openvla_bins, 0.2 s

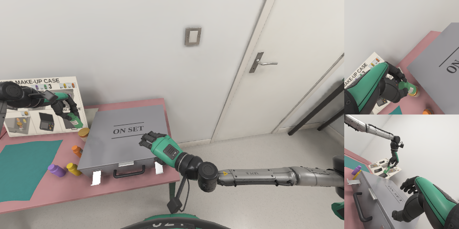R -81 134 475, -52 23 82, -60 -79 -16, 64, tips 15 7 124, 21 87 125, 4 87 125, -12 88 122, -27 89 109. L -424 0 549, 0 69 73, -4 72 -69, 15, tips 15 -29 124, 24 -57 125, 5 -61 125, -10 -43 56, -22 -42 51. Base. Head -3 44. Camera 610, 0 -69 -72

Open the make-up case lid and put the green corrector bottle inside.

128 128 128 128 128 128 172 128 128 128 128 128 128 128 128 128 128 128 128 128 128 128 128 128 128 128 128 128 0 128 128 128 128 128 128 128 128 128 128 128 128 128 128 128 129 129 143 128 128
